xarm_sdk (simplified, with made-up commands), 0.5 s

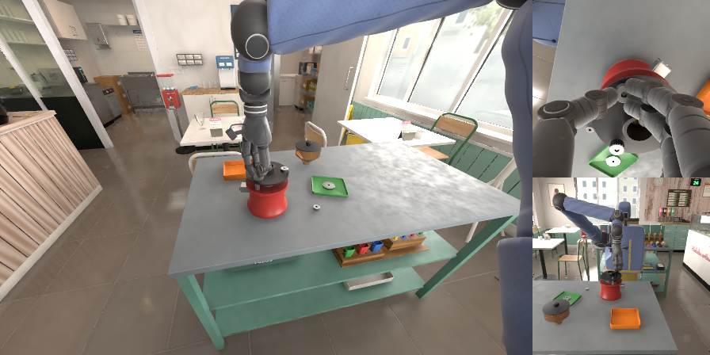R 617 -44 1030, 1 0 -100, 93 38 1, 7, tips 0 -15 177, 15 14 178, -15 14 178. Camera 143 -15 1336, 82 -10 -57, -12 -99 0
arm.set_servo_cartesian([617.1, -44.4, 1030.1, 179.6, -0.1, 112.3])
arm.set_gripper_position(39)
arm.move_thumb(0.0, -15.3, 176.7)
arm.move_index(15.2, 13.8, 178.1)
arm.move_middle(-15.2, 14.5, 178.4)

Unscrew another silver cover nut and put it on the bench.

arm.set_servo_cartesian([618.4, -46.4, 1026.5, 179.8, 0.1, 156.6])
arm.set_gripper_position(0)
arm.move_thumb(0.0, -10.7, 175.1)
arm.move_index(15.2, 10.4, 177.1)
arm.move_middle(-15.2, 11.1, 176.9)
